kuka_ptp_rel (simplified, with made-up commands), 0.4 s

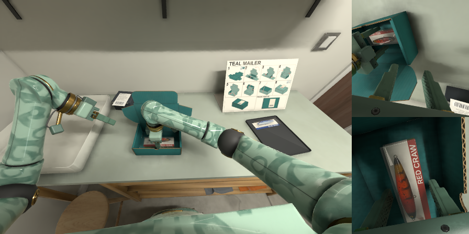R joints 56 -1 -66 79 90 -127 27, 434 44 35, 0 0 -100, -100 9 0, 60. L joints 36 33 -8 111 124 -139 57, 460 233 180, 14 -50 -85, 57 75 -34, 40. Torso joints 375. Base. Head -6 49. Camera 132 -8 549, 66 -7 -75, -10 -99 0

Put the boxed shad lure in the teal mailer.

R: PTP_REL {A1 2.32, A2 0.50, A3 -0.13, A4 2.17, A5 4.84, A6 -3.31, A7 3.95}
